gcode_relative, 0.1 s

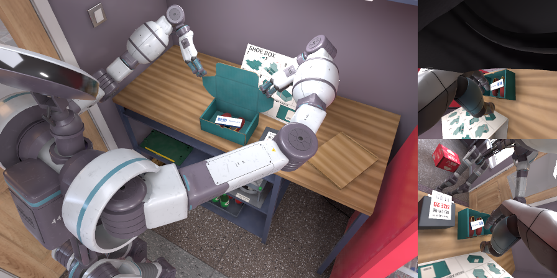R 822 -202 1105, 21 39 -90, -87 49 1, 38, tips 21 29 153, 30 87 155, 6 88 154. L 772 160 1104, 30 -31 -90, 70 71 -1, 38, tips 21 -29 153, 30 -87 154, 6 -87 155. Base. Camera -82 -587 1953, 49 42 -77, 60 -80 -6

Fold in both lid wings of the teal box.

T1 G91 G1 X-1.9 Y11.4 Z-10.9 A0.0 B0.0 C0.0 S37.7
T2 G91 G1 X1.8 Y-12.3 Z-10.9
